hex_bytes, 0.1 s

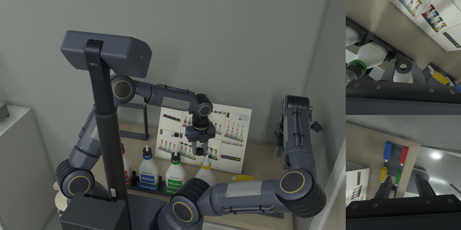R 377 753 808, 0 100 0, 10 0 -100, 52. L 104 852 972, 0 100 -1, 96 0 27, 34. Base. Camera 1891, 0 57 82, 100 1 0

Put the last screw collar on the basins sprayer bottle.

80080080080080080086A7767EF7227FF8006DBFFF800800800
